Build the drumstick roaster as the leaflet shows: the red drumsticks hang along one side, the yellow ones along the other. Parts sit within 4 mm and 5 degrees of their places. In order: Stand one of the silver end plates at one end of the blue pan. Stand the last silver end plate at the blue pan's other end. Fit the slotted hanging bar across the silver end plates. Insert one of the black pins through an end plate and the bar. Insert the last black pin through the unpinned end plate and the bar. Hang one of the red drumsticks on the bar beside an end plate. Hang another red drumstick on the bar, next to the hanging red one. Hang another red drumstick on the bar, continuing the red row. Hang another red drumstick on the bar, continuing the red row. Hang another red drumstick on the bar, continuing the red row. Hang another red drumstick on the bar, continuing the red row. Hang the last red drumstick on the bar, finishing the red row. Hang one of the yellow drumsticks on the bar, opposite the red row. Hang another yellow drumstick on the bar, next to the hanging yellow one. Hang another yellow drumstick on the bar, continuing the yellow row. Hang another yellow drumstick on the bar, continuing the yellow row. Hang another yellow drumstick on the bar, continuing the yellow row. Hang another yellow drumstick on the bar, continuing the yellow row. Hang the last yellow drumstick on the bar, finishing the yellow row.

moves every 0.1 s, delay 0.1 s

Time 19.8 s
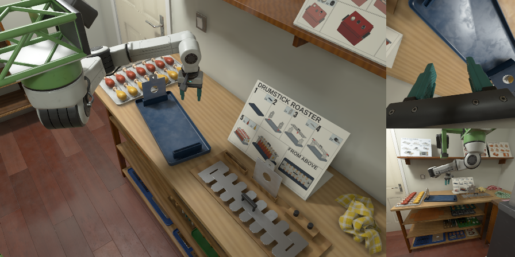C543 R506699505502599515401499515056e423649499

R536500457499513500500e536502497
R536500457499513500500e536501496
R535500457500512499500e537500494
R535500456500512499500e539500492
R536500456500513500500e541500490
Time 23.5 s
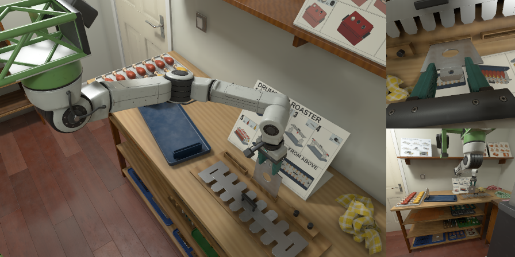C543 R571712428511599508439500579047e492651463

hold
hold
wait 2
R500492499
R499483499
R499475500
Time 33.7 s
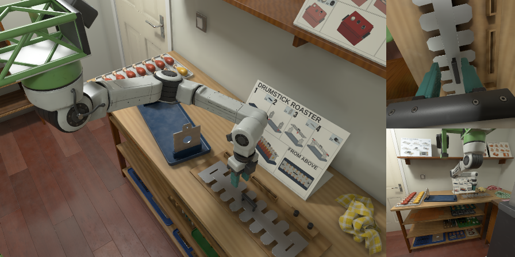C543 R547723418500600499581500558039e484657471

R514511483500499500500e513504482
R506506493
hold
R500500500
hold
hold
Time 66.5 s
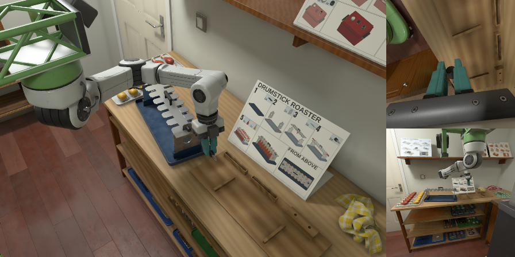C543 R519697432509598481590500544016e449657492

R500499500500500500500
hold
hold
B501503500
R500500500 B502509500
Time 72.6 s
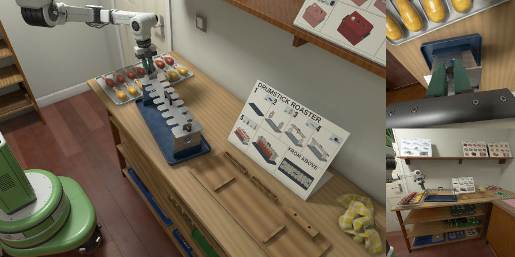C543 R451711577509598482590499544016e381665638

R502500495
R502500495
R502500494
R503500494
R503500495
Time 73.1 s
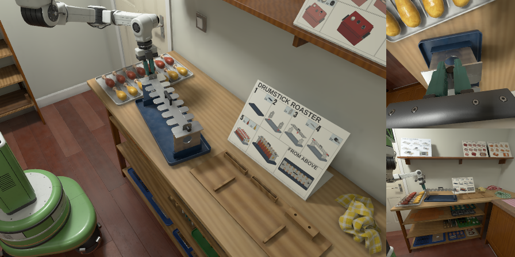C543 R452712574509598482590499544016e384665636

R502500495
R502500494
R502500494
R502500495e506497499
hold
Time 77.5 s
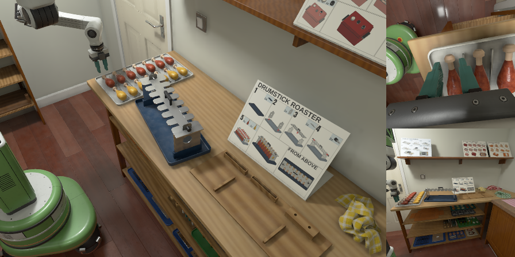C543 R379736620500600500581500559031e299658627

R500506500
R500513499500501500500
R500521499
R499525499500502500500
R500522499
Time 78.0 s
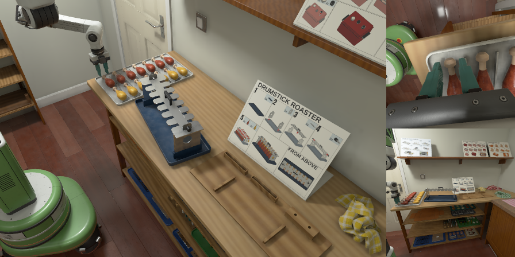C543 R379744620500600500582500558031e300662626

R500515499
R500508500
R500504500
hold
hold
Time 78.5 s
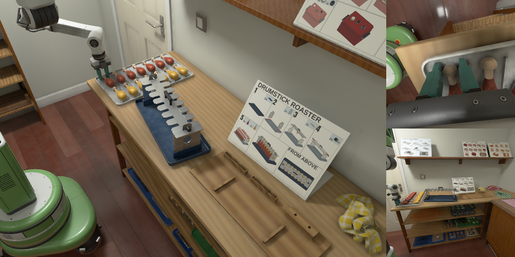C543 R379749620500600500582500557031e301664626

R500499500500500500491
hold
hold
hold
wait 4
R500492500
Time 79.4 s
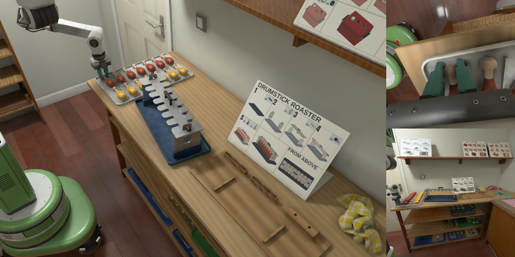C543 R379749620500600500582500557024e301664626

R500482499
R501467498
R502456497499500499500
R502449496498500499500
R502447496497500498500
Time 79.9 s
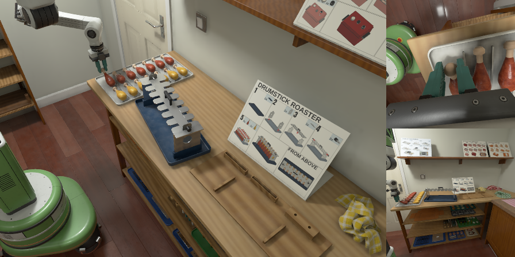C543 R380730619501600499582500557024e299655629

R503447496497500498500
R503451496497500498500
R502463496
R501477497498500499500
R501489499
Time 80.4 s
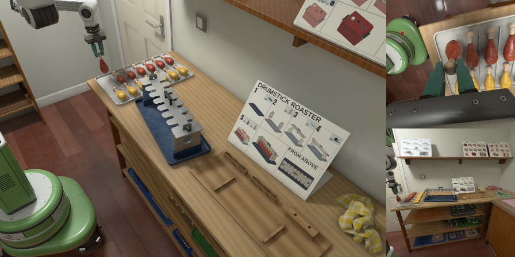C543 R381709617504600495582500557024e297645630

hold
R500499500
hold
R501499499500499500492
R507500496500497500500
R516499491501495500500
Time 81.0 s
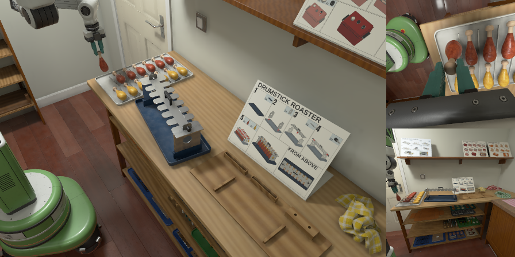C543 R381708617504600494581500558024e297644631

R530499484500491498500
R541498477499487497504
R544498469498485496500
R544498464497484496500
R540498460496485497500
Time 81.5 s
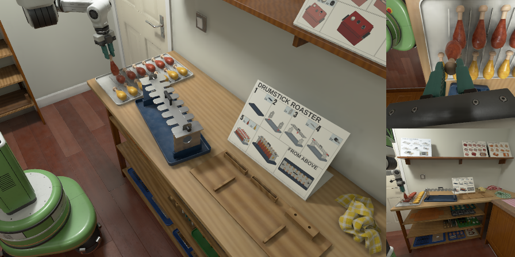C543 R400707605510599494568498574023e315652639

R537498457495485499500
R532498453496485501500
R527498451497485503500
R524499449497484504500
R523499449497484504500e573509491
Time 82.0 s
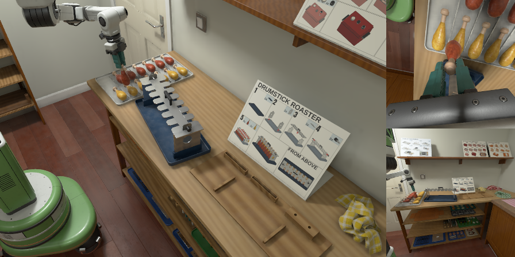C543 R418706578510599490542505591023e356667642

R524499449497484504500e575498487
R525498450498484505500e575492484
R526499450498484504500e571492478
R526499450498486503500e564499470
R525500450498487502500e555506464
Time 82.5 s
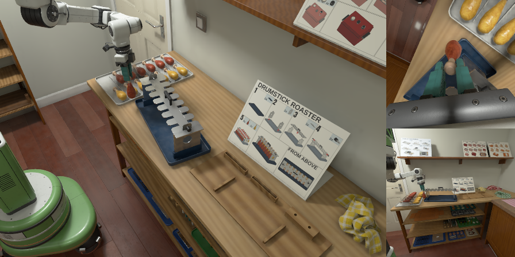C543 R432706552505599489514510598023e395665631

R525501450499488502500e551508459
R526501450499488502500e546506458
R526501450499489502500e542504455
R526501450500489501500e539501454
R526501450500488501500e536499452
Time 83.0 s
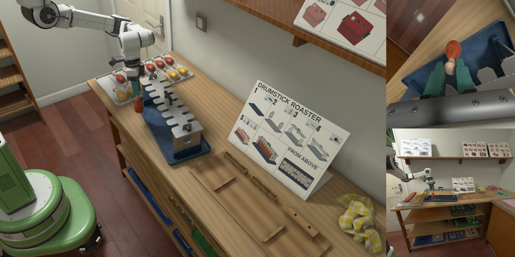C543 R444707527503599489495511599023e415667613

R526501450501488501500e533496450
R526501451502489501500e530493448
R526501451503489501500e527491447
R527501452503488501500e524489445
R527501452503488500500e520488444
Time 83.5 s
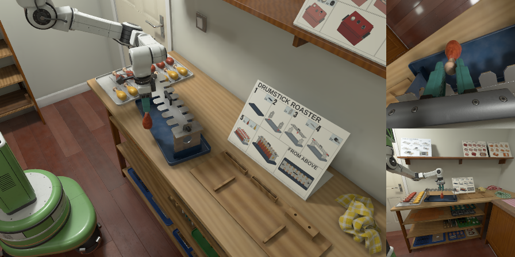C543 R457708501501600494473506596023e432665585

R527501453503489500500e516487444
R528502460503491500500e511487450
R529504469503493500500e507487456
R527504482502496500500e504490470
R521505493e502494484
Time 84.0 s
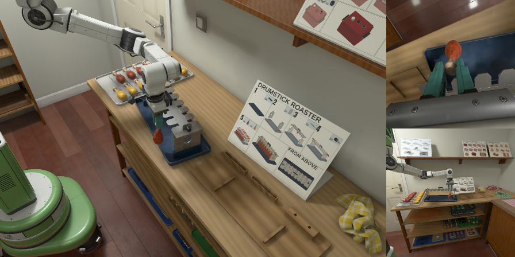C543 R471710479500600500457500590023e440658557

R513503500
hold
hold
hold
hold
R507499504498499499500
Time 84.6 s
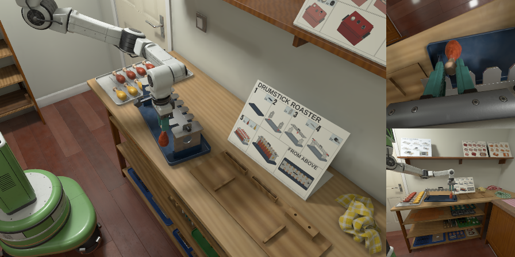C543 R476711479500600500457500590023e440657553

R515499508497499499500
R521499511496500499500
R522500510496500498500
R518502508
R511504505499500499510
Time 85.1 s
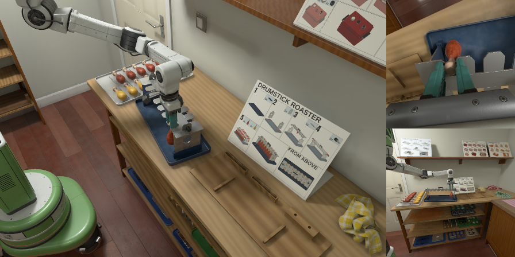C543 R484711483503600494456506590023e440657557

R505503502
hold
hold
hold
hold
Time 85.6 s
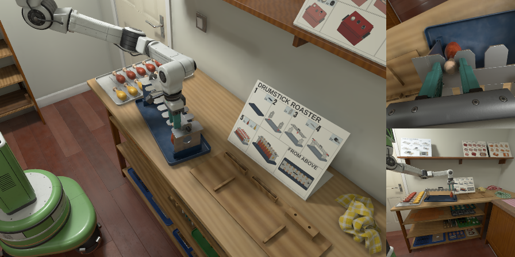C543 R486712484503600494456507590033e440657557

hold
hold
R500491500498500499500
R499482500496500497500
R496476505493502495500e499499526
R491476513491504494500e497502537
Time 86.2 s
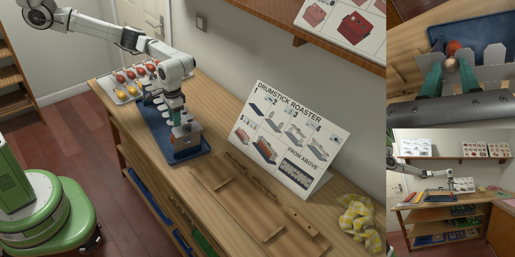C543 R486708484505599491457510589033e440657559

R483483528494508496500
R474493539498511498500
R469499546501513499500
R467500548502513500500e480509549
R467501549502514500500e477507550
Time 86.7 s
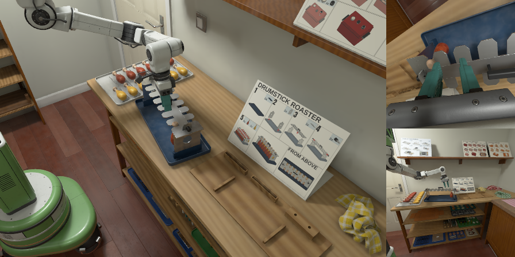C543 R475701502510598482474520595033e433662588

R467501550502514500500e474507548
R467500550502514500500e471507546
R467500550502514499500e467506545
R467501550502513499500e464503544
R467500550502513499500e461501543
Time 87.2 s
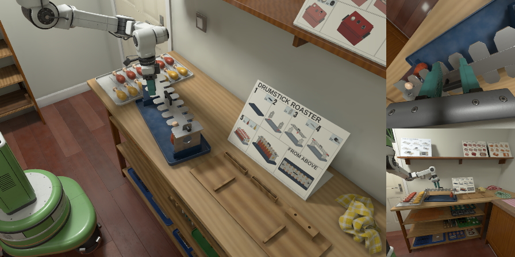C543 R457702528508598482499518598033e416665613

R468500550502514499500e458500541
R468500550503514499500e454499540
R468500550503514498500e450497536
R467500550503514498500e446495534
R467501550503513498500e442493531
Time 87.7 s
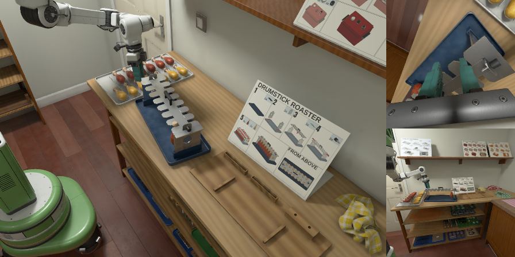C543 R440701555508598484524514596033e391665633

R468501550504513498500
R469505550505513499500
R469511550506513500500
R469518548508513502500
R470523546509512503500e451487509
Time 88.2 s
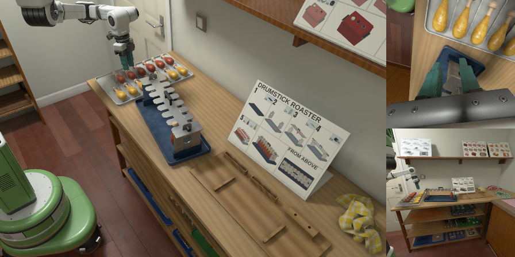C543 R424705581508599490546505588033e359660644

R471526545507512504500e454486505
R471527545506512505500e456488502
R471528544504511504500e453489499
R471528542501511502500
R472528543500512500500
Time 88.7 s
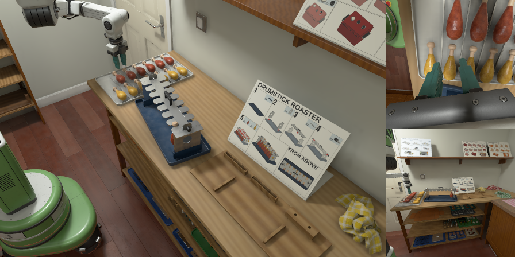C543 R408719605500600500564500577033e333654644

R473527542501512500500
R473526541501511500500
R474525539500511500500
R480520531500509500500
R487512520501506500500
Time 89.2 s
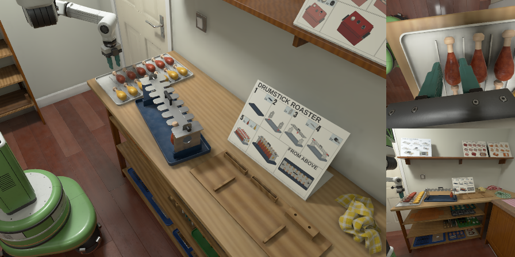C543 R395733624500600499578500563033e317651640

R494506509
hold
hold
hold
hold
R500505499
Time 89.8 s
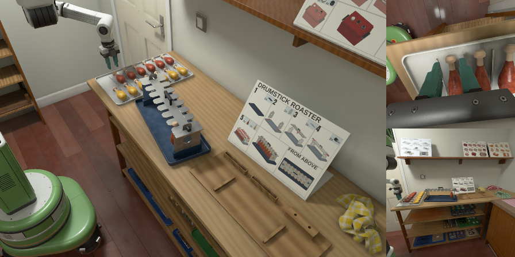C543 R392736630500600500581500559033e314651639

R500512499
R501521499
R500525499
R500522499500501500500
R500515500
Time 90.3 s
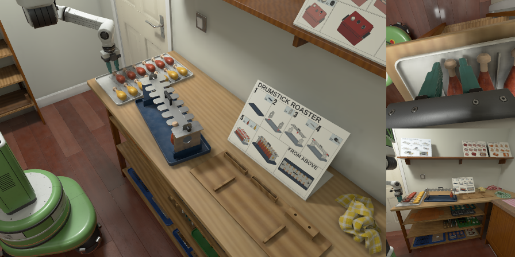C543 R392744629500600500581500559033e315656638

R500508500
R500503500
hold
R500500500500500500490
hold
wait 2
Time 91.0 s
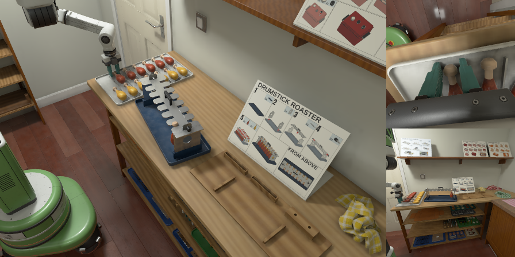C543 R392749629500600500581500558033e316658637

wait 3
R500500500500500500497
hold
hold
R500491499
R501479499
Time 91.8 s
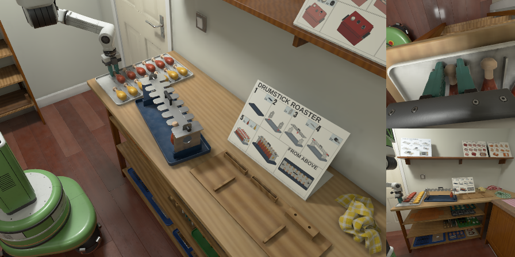C543 R392747629500600500581500558024e316658638

R501463498
R501451498499500500500e496471507
R502444497e496466508
R503443496499499499500e495469505
R504448494e493487500
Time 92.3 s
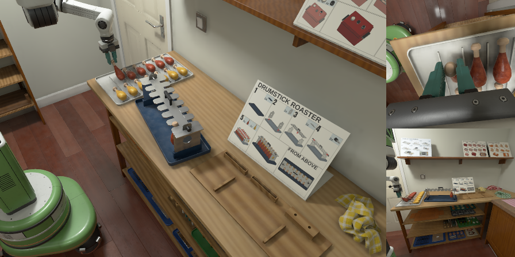C543 R393722628501600499581500558024e313643641

R504454492499498499500e496494499
R510469482499495500500
R515483472499491500492
R521495460499488500500
R524499452500485500500
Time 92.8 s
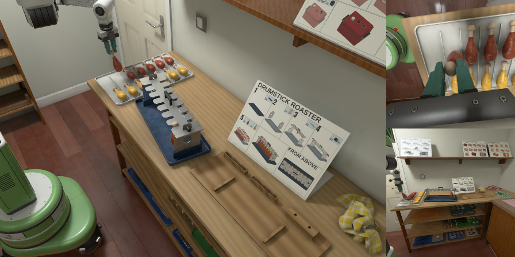C543 R398708619502600498575500566024e316642642

R527501448499484499500
R527501448497483497500
R527501447495483496504
R527501447495483497500
R527501447494484499500e557526493
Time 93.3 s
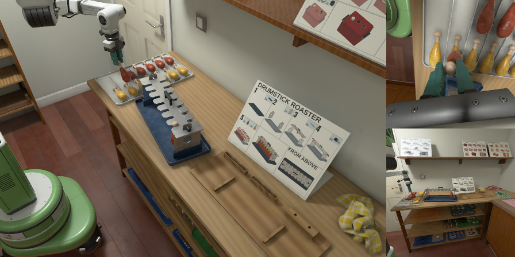C543 R412709591506600495552501585023e341655646

R527500447494484500500
R526500447495483501500
R526501448497483502500
R525501448498484503500e568509476
R526501448498485503500e568498475
